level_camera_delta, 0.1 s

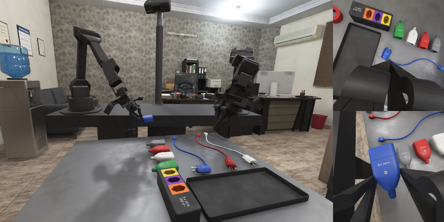R -113 182 689, 52 84 13, 22 1 -98, 42. L 168 138 469, -41 91 -9, -29 -4 96, 0. Camera 296, 1 20 98, 100 -3 0

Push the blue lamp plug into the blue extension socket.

R500500500500500500490 L500500500500500500513
